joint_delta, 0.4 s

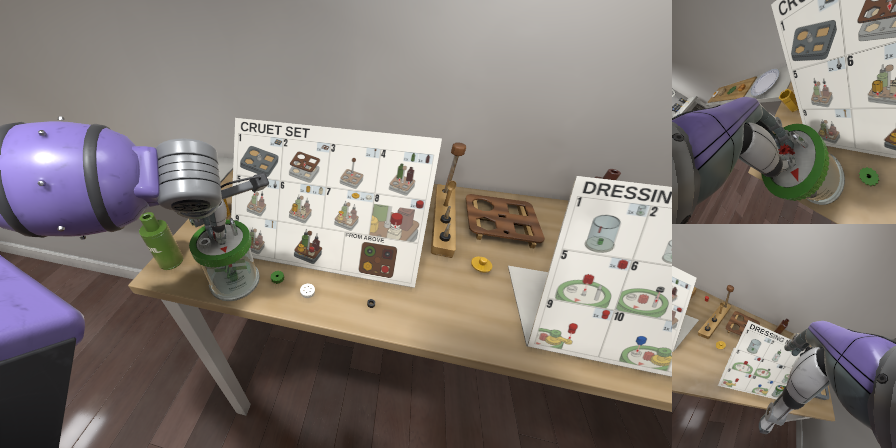R joints 4 135 31 115 111 -58 48, 414 -223 1326, 0 0 -100, 100 0 0, 96, tips 15 -12 123, 21 106 124, 4 106 125, -13 107 122. L joints 66 88 -68 130 42 -90 104, 352 419 1038, 1 4 -100, -53 -85 -4, 7, tips 16 -35 124, 24 -57 125, 5 -55 124, -10 -43 56. Torso joints 522. Base. Head 28 42. Camera 97 38 1425, 66 35 -67, 47 -88 0

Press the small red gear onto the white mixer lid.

R502500501500501499500500t500500500 L501502503502507498497504t500503500i500498500m500499500r500500500 B500500500 E499499
